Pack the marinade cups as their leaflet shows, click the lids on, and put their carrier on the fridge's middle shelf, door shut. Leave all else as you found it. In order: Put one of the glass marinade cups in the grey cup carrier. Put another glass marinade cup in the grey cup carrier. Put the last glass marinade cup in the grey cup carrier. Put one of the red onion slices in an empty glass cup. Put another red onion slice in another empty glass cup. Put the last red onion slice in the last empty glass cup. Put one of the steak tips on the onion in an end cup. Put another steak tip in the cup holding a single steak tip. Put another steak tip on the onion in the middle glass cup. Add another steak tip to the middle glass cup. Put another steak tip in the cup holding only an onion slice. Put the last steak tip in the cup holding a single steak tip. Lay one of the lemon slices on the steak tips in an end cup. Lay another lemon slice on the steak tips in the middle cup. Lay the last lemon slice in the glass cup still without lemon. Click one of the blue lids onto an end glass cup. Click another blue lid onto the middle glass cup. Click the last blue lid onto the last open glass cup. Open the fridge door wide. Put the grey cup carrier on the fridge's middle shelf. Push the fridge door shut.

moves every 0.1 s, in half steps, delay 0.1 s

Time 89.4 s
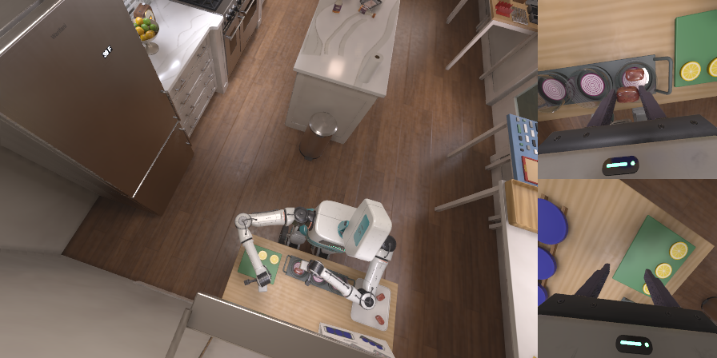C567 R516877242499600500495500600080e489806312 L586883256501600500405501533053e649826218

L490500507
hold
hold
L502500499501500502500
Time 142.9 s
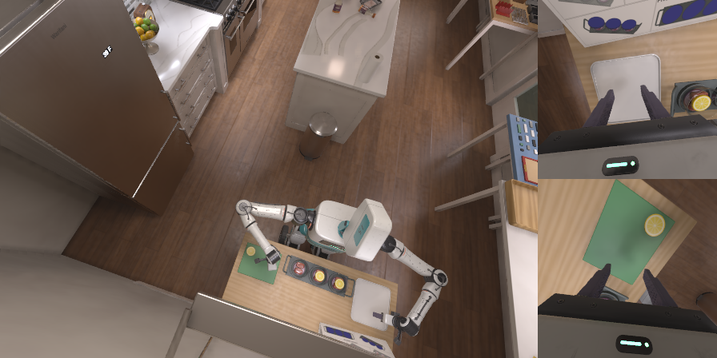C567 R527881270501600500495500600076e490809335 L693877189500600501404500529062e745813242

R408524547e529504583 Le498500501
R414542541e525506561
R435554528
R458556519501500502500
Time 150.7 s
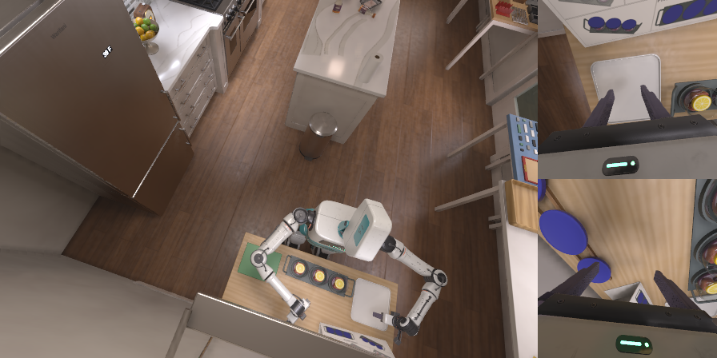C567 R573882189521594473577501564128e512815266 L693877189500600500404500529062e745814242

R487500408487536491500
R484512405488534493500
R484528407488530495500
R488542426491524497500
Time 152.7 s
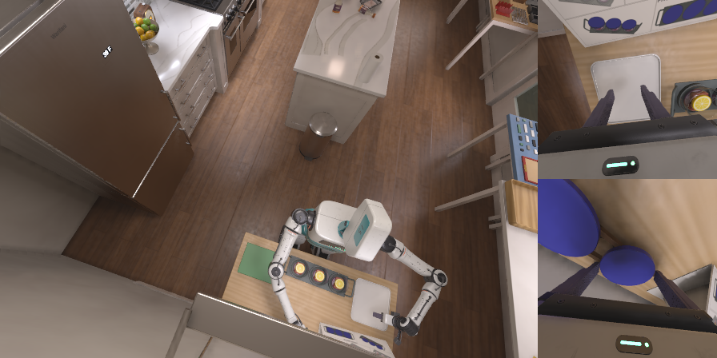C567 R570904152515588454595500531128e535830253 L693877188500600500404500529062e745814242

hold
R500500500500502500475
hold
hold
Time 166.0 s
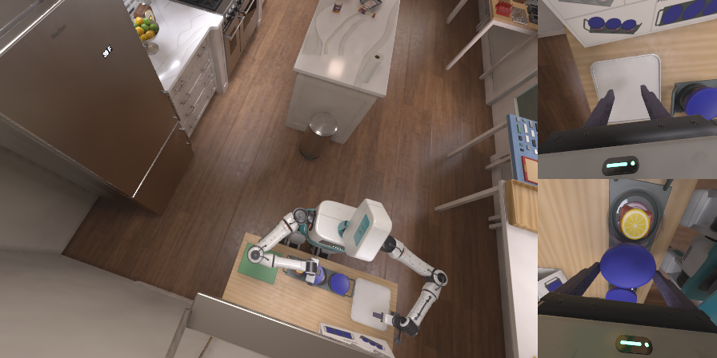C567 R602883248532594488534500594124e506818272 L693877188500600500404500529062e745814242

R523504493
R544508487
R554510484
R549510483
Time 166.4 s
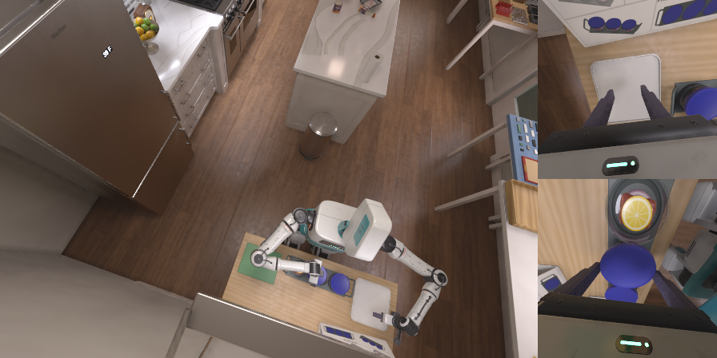C567 R608885246532594489534500594124e511819268 L693877188500600500404500529062e745814242

R534518490
R517528495
R506528498
R500526500
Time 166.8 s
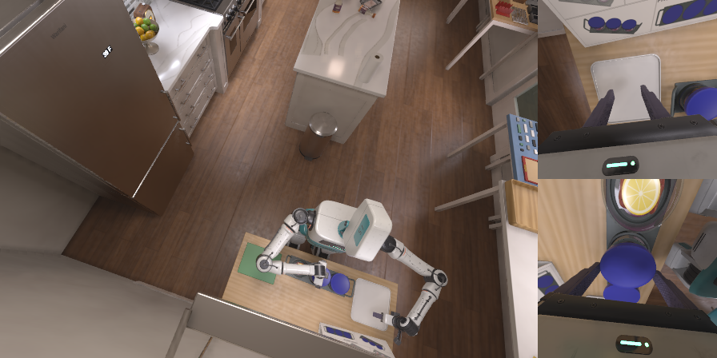C567 R614889244532594489534500594124e518823262 L693877188500600500404500529062e745814242

R500522500
R500520500
R501520502
R501524502
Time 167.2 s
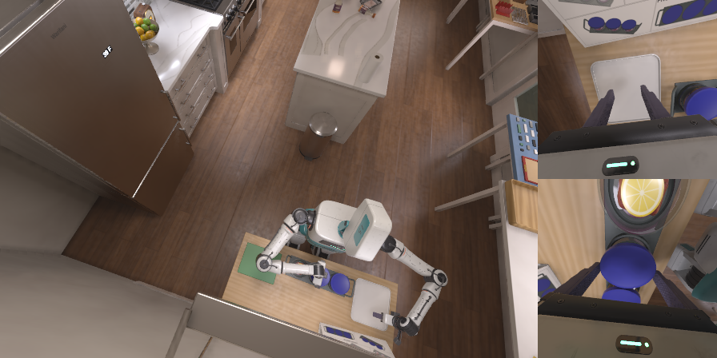C567 R614893244533594488534500594124e518826263 L693877189500600500404500529062e745813242

R501524502
R501524502
hold
R501522502
R501514502
R501504502501500502510e503492495
R501502502e503492495
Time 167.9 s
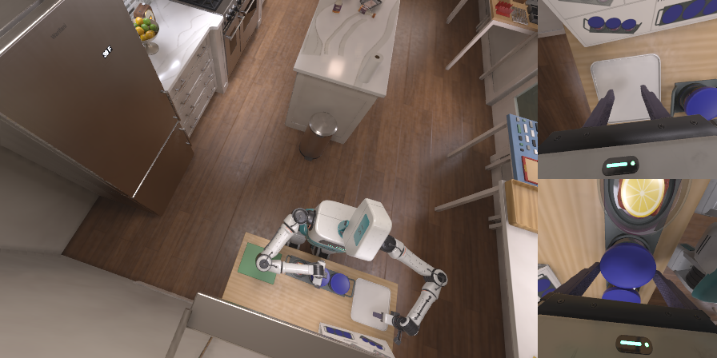C567 R614893244533594488534500594124e518826263 L693877189500600500404500529062e745814242

hold
hold
hold
hold
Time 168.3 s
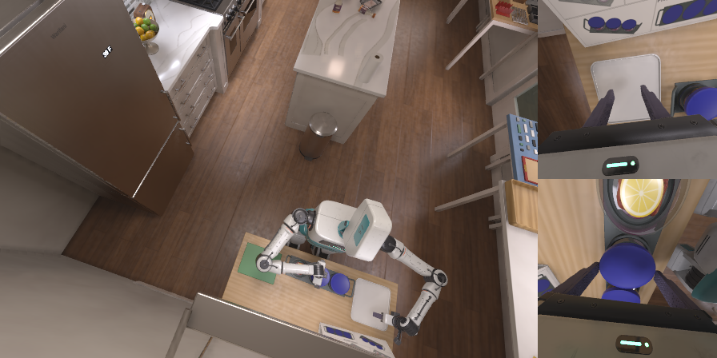C567 R614893244533594488534500594128e518825262 L693877189500600500404500529062e745814242

hold
hold
R499470498
R492442494500498500500
R465442481502492506500
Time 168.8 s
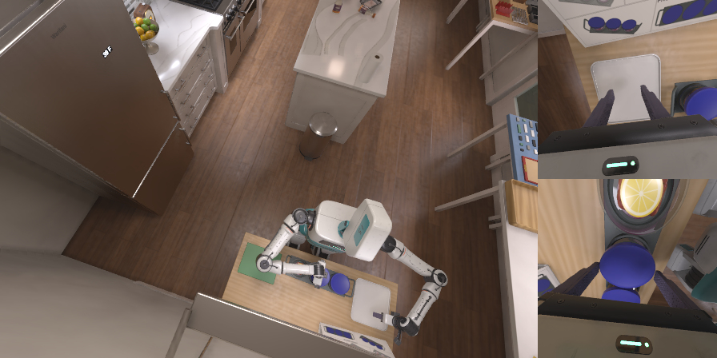C567 R614893244532594488534500594128e518824262 L693877188500600500404500529062e745814242

R437458465502486512500
R416478452502482514500
R407494447503478516500
R403500444503478518500
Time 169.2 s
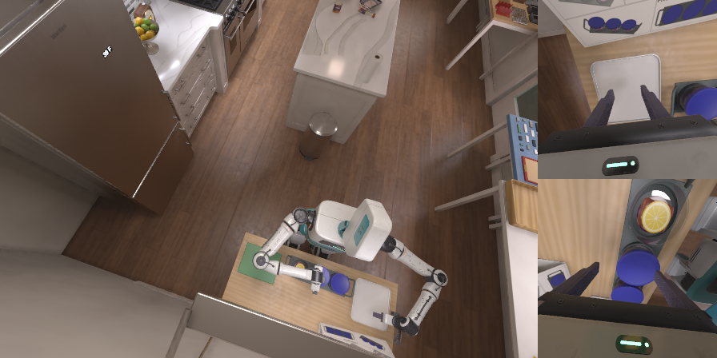C567 R602881237526596492525502597128e512815265 L693877188500600500404500529062e745814242

R403502444501478518500
R402502444501478518500
R402502444501478518500
R403502444501478518500
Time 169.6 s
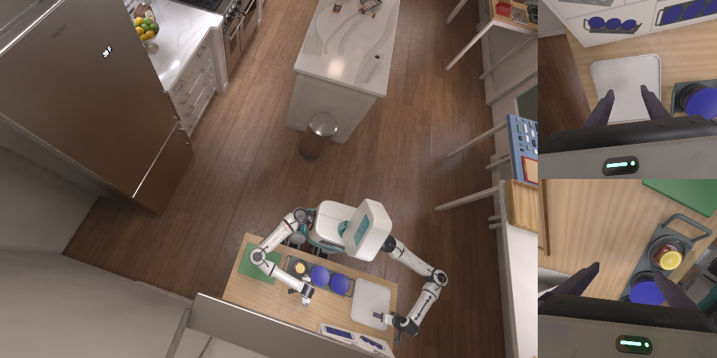C567 R583882226517599497510502600128e509812269 L693877188500600500404500529062e745814242

R403500444499478519500
R401500442499478519500
R401502442498478520500
R403500442495478518500
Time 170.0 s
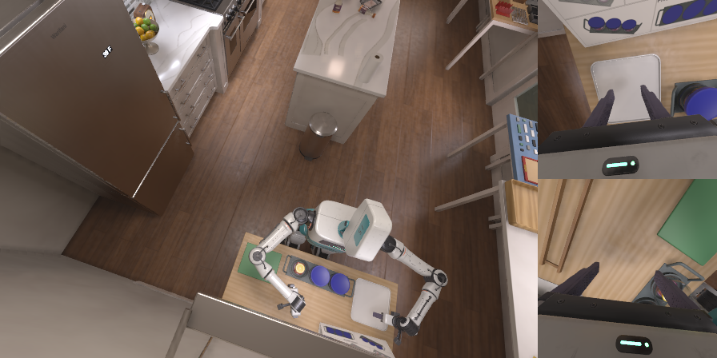C567 R559882212502600500491500600128e508810269 L693877189500600500404500529062e745814242

R402500440495478516500e503488497
R404500439493480517500e505490494
R404500439493480517500e508492491
R404500439493478517500
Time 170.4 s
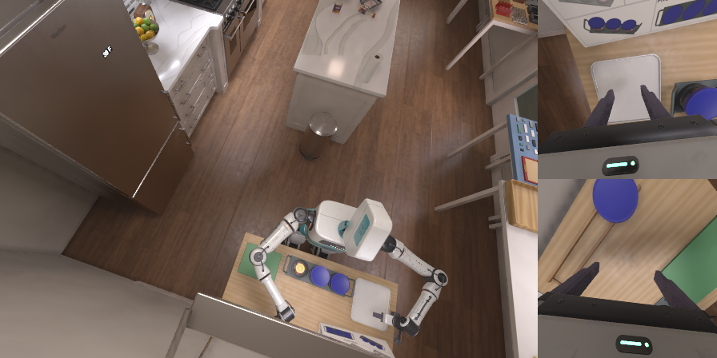C567 R537882199491599496475501597128e509808268 L693877188500600500404500529062e745813242

R404498437493478517500
R404498439493480517500
R406502439493480517500
R409516440493480517500
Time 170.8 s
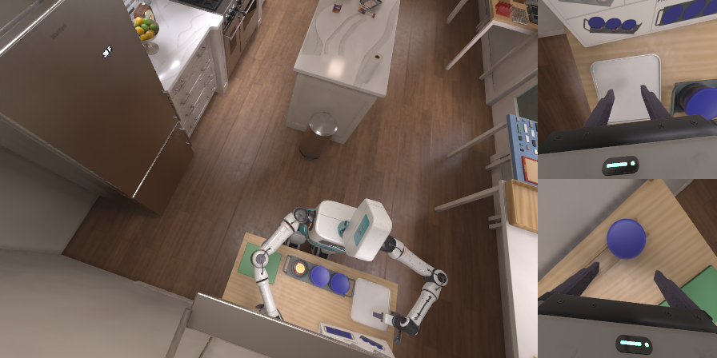C567 R516881186480597490459501591128e512808266 L693877189500600500404500529062e745813242

R416532444494482514500
R434546455495486510500
R457550469494492508500
R478532484
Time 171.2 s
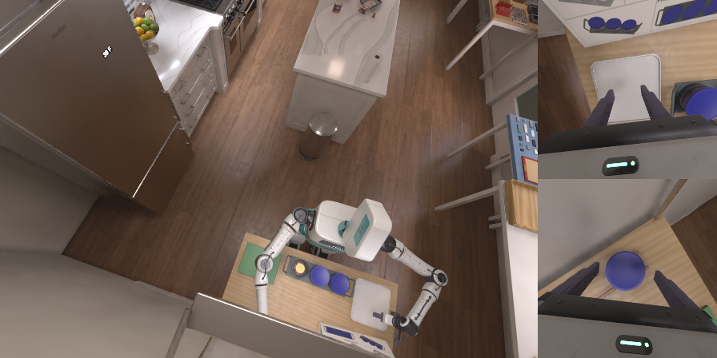C567 R498887175473595484448500585128e518813260 L693877188500600500404500529062e745813242

R494512494
hold
R502500499500498500500
hold
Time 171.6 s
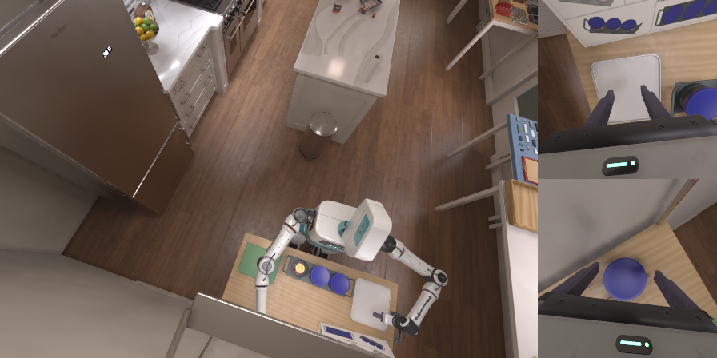C567 R495891173471594482447500585128e520815259 L693877189500600500404500529062e745813242

hold
hold
R503516495500492500500
R502532493500484500500
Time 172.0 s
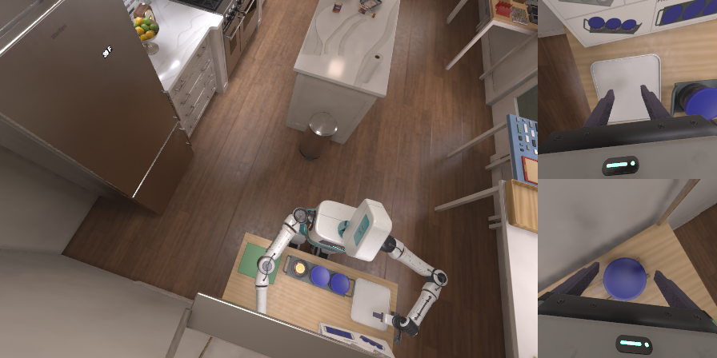C567 R495892172472594481445500584128e520815259 L693877189500600500404500529062e745814242

R503544495498482501500
R503546497498486501500
R507540504500492500500
R516528510
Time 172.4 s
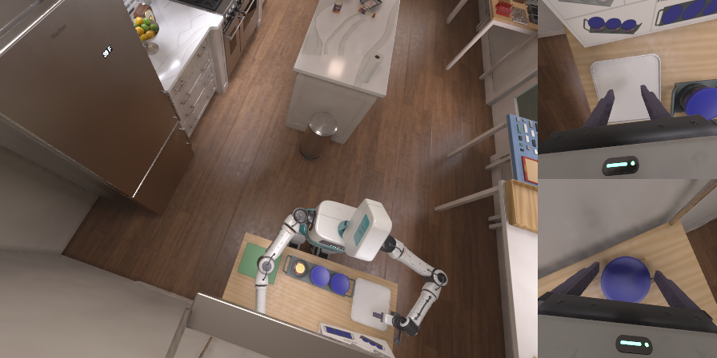C567 R496900172474594478436500577128e520820260 L693877189500600500404500529062e745814242

R517518516
R518514518
R512508511
R506502505
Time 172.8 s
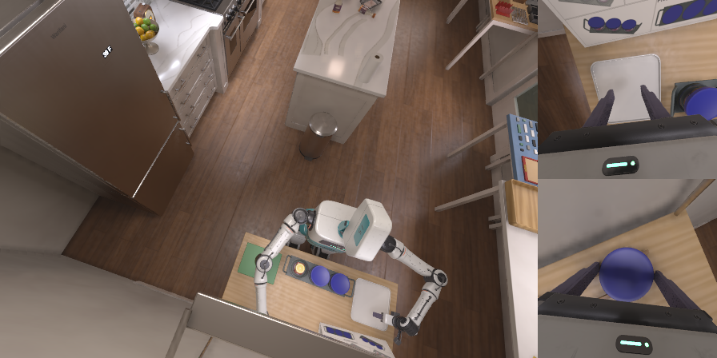C567 R500905175474594478435500576128e517821262 L693877189500600500404500529062e745814242

hold
R500500500500500500475
hold
R500500500
hold
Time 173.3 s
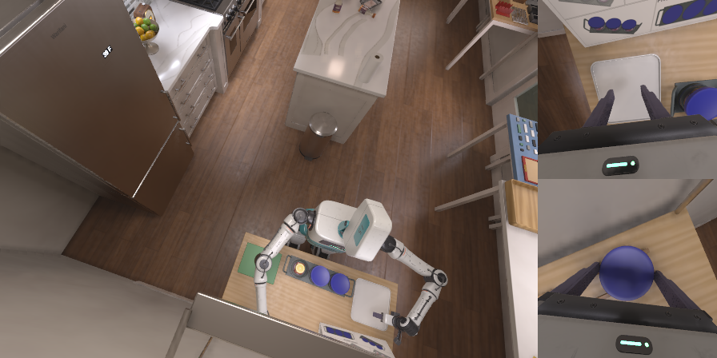C567 R500905175474594478436500577128e517821262 L693877188500600500404500529062e745814242

hold
hold
R500494500
R500472500
R503446503
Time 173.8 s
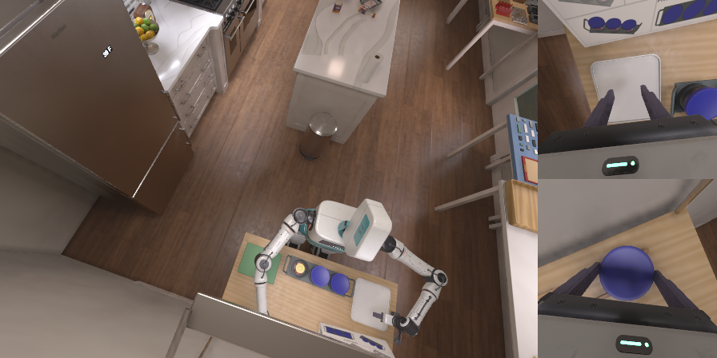C567 R500905175474594478436500576124e517821263 L693877188500600500404500529062e745814242

R512428511500504500500
R522424523502508499500
R537436539502510499500
R552452553502514499500
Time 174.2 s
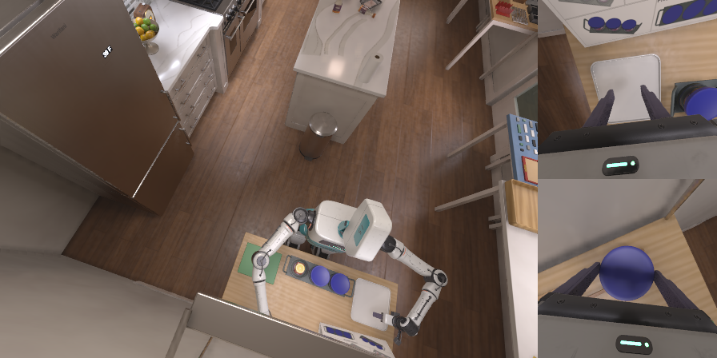C567 R502890177473594478438500578124e512813266 L693877188500600501404500529062e745814242

R562474567502518499500
R570490573502522499500
R573498574502522499500
R573500576502522499500
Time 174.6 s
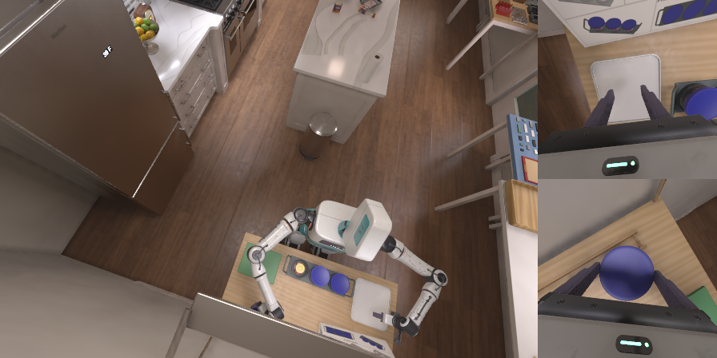C567 R516883191470594482448500586124e506808272 L693877189500600501404500529062e745814242

R574504578502522499500
R571504577502522499500
R573502576501522498500e505496494
R576502577501520498500e509498489
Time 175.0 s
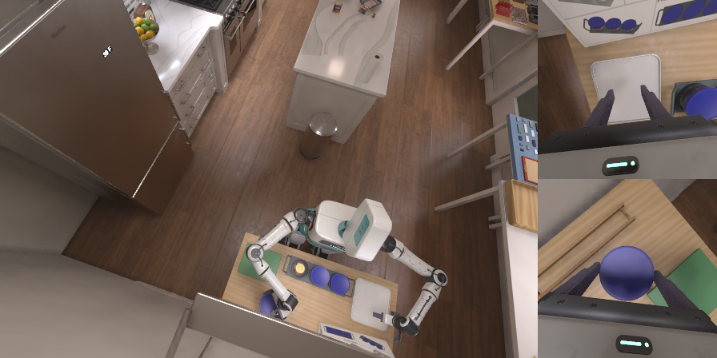C567 R531883207467594486463501593124e505807273 L693877189500600501404500529062e745814242

R574502578502520499500e516502483
R573504576504522499500e518504478
R573502576504522499500
R575500575502522499500
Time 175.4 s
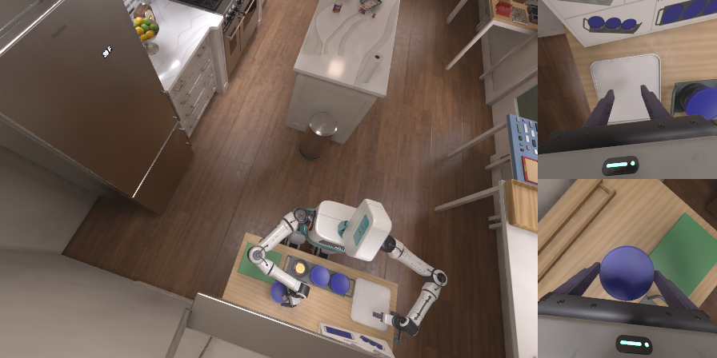C567 R547883224466594492478501598124e508807270 L693877189500600501404500529062e745814242

R576502577502522499500
R575500575502520499500e544488459 Le500502500
R575502575502520499500e552480457
R572500572500522500500e560472457
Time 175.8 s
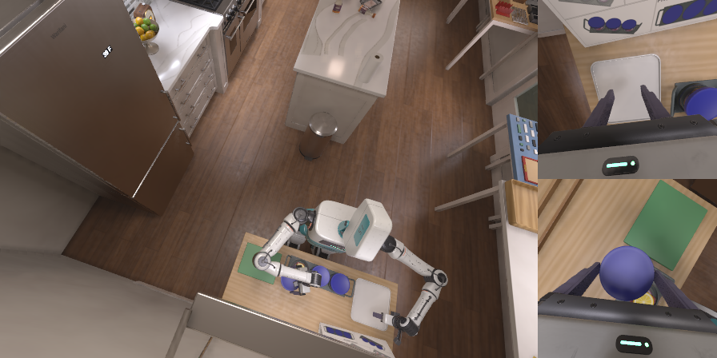C567 R562883239466594497492500600124e515807262 L693877188500600501404500529062e745813242

R561500563502518499500e553480463
R548500548502514499500e544492472
R528502529501508498500e521506487
Re506504498
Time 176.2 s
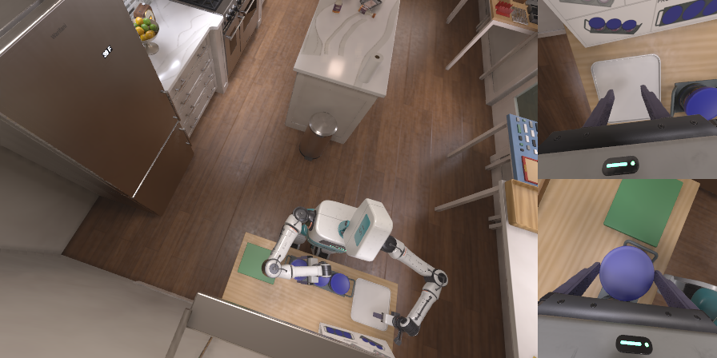C567 R577883254465594502508500600124e527803254 L693877188500600500404500529062e745813242

hold
hold
hold
R508514498
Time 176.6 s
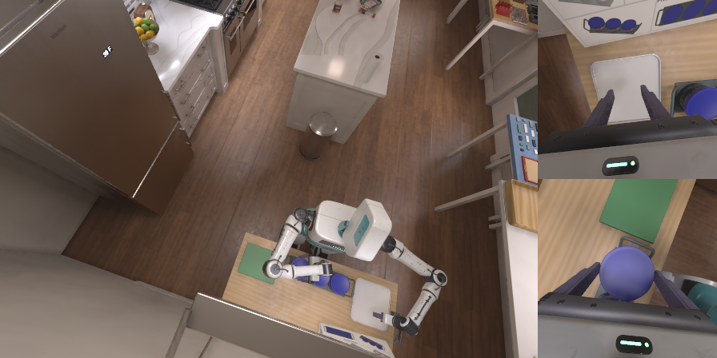C567 R578883256466594503509500600124e528804254 L693877189500600500404500529062e745814242

R514528498
R510532499
R504528501
R500524500
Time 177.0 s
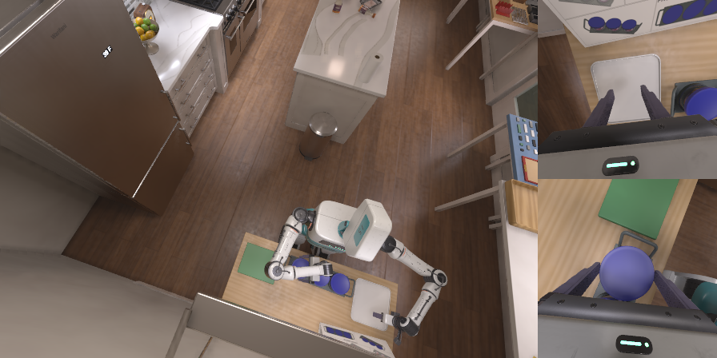C567 R580889255466594503509500600124e530807252 L694877188500600500404500529062e745814242

R500520500
R500518500
R500516500
R500516500
